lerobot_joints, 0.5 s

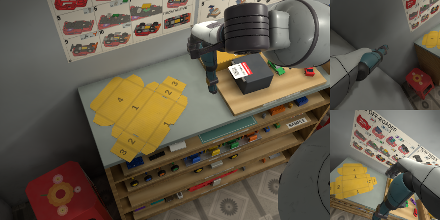R joints 110 28 -60 125 60 -115 80, 601 7 1185, 0 0 -100, 100 0 0, 119, tips 21 -14 152, 30 130 154, 6 130 155. L joints 24 65 53 107 75 -105 -3, 477 693 1188, 0 0 -100, -100 0 0, 36, tips 77 -126 92, 37 -174 124, 6 -189 126. Torso joints 444. Base. Camera 62 267 1863, 53 -16 -83, -28 -96 0
{"right_j1.pos": 109.6, "right_j2.pos": 28.4, "right_j3.pos": -59.5, "right_j4.pos": 125.5, "right_j5.pos": 60.2, "right_j6.pos": -114.6, "right_j7.pos": 79.9, "right_grip.pos": 100, "right_thumb_x.pos": 21.3, "right_thumb_y.pos": -13.5, "right_thumb_z.pos": 151.9, "right_index_x.pos": 30.0, "right_index_y.pos": 129.6, "right_index_z.pos": 153.6, "right_middle_x.pos": 5.7, "right_middle_y.pos": 130.3, "right_middle_z.pos": 154.5, "left_j1.pos": 23.5, "left_j2.pos": 65.2, "left_j3.pos": 53.1, "left_j4.pos": 107.3, "left_j5.pos": 74.7, "left_j6.pos": -104.7, "left_j7.pos": -2.8, "left_grip.pos": 30, "left_thumb_x.pos": 77.2, "left_thumb_y.pos": -125.5, "left_thumb_z.pos": 92.2, "left_index_x.pos": 37.0, "left_index_y.pos": -174.0, "left_index_z.pos": 123.9, "left_middle_x.pos": 6.4, "left_middle_y.pos": -189.2, "left_middle_z.pos": 125.8, "t1.pos": 444.3, "forward.pos": 0.0, "left.pos": 0.0, "turn_left.pos": 0.0}

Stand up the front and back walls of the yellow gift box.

{"right_j1.pos": 108.0, "right_j2.pos": 32.0, "right_j3.pos": -71.7, "right_j4.pos": 122.3, "right_j5.pos": 54.7, "right_j6.pos": -95.0, "right_j7.pos": 71.2, "right_grip.pos": 100, "right_thumb_x.pos": 21.2, "right_thumb_y.pos": -13.5, "right_thumb_z.pos": 151.9, "right_index_x.pos": 30.0, "right_index_y.pos": 129.5, "right_index_z.pos": 153.6, "right_middle_x.pos": 5.7, "right_middle_y.pos": 130.2, "right_middle_z.pos": 154.5, "left_j1.pos": 21.3, "left_j2.pos": 64.8, "left_j3.pos": 42.8, "left_j4.pos": 105.7, "left_j5.pos": 84.3, "left_j6.pos": -92.0, "left_j7.pos": -14.2, "left_grip.pos": 28, "left_thumb_x.pos": 72.8, "left_thumb_y.pos": -127.9, "left_thumb_z.pos": 92.4, "left_index_x.pos": 37.4, "left_index_y.pos": -177.1, "left_index_z.pos": 119.9, "left_middle_x.pos": 6.3, "left_middle_y.pos": -189.4, "left_middle_z.pos": 125.8, "t1.pos": 444.2, "forward.pos": 0.0, "left.pos": -0.2, "turn_left.pos": 0.0}
